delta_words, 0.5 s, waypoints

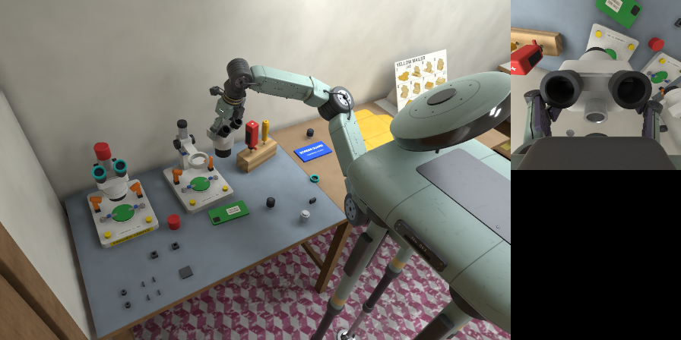R -68 723 949, -21 96 16, -61 0 -80, 96. Base. Camera 1036, 4 69 72, 100 -6 0

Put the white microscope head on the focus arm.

R left 86 down 6 away 2 cw 18 close 10 B500500500
